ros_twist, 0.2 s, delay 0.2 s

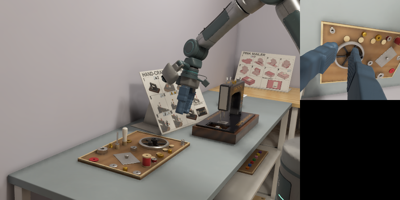R 520 -247 155, 17 22 -96, 47 84 28, 23. Base. Camera 498 1157 521, 10 -97 -23, -99 -11 5

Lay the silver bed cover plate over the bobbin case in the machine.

twist: {linear: {x: 0.102, y: 0.118, z: -0.034}, angular: {x: -0.01, y: 0.01, z: 0.97}}
gripper: {position: 0.023}
cmd_vel: {linear: {x: 0.000, y: 0.000}, angular: {z: 0.00}}
